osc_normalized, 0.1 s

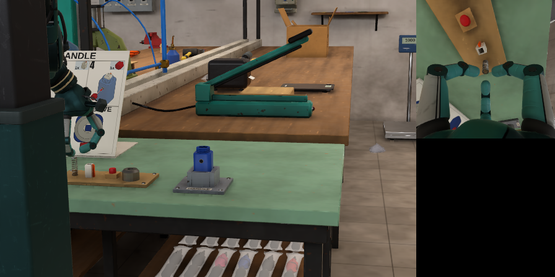R 507 171 57, 0 0 -100, -67 75 0, 26, tips 0 -21 136, 18 11 136, -18 11 136. Base. Camera -844 -527 393, 94 27 -20, 27 -96 -2

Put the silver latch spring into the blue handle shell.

[-0.003, 0.000, -0.032, 0.000, 0.000, 0.000, 0.65, 0.000, 0.000, 0.000, 0.000, 0.000, 0.000, 0.000, 0.000, 0.000, 0.000, 0.000, 0.000]
